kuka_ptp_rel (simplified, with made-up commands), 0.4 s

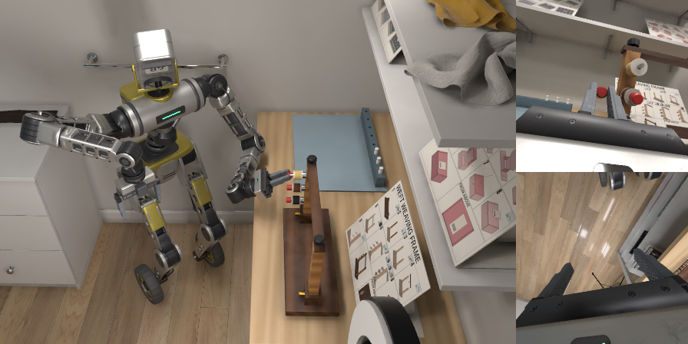R joints -24 129 35 112 -55 81 -140, 376 -275 272, 0 0 -100, 0 100 0, 110. L joints 26 21 -55 95 -86 -100 -101, 484 233 186, 56 69 46, 79 -62 -2, 19. Torso joints 386. Base. Camera 1466 -664 1437, -58 45 -68, 62 79 0

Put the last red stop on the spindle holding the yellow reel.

L: PTP_REL {A1 7.30, A2 -7.62, A3 -4.54, A4 -16.91, A5 -10.22, A6 -0.36, A7 5.81}
L: GRIP(0.0)
